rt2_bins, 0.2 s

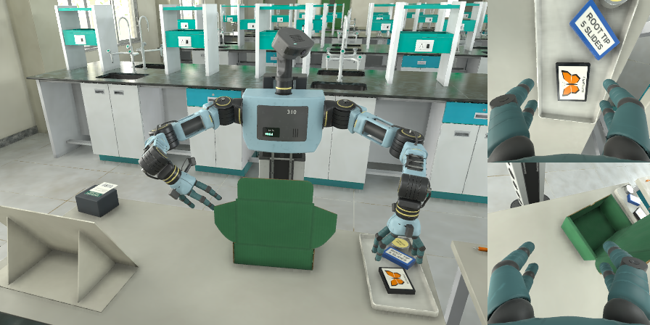R 479 -233 185, -32 57 -76, 57 76 33, 99, tips 19 -57 132, 19 58 132, -19 58 132, -19 -57 131. L 564 362 96, 0 -3 -100, -7 100 -3, 100, tips 19 58 132, 19 -58 132, -19 -58 132, -19 58 132. Base. Camera 1485 40 771, -91 -13 -40, -14 99 -1

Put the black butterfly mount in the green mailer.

0 128 128 128 128 128 128 64 128 133 128 128 124 128 128 123 128 128 133 128 131 129 121 128 128 128 42 128 130 129 128 127 129 128 127 129 128 130 129 128 128 128
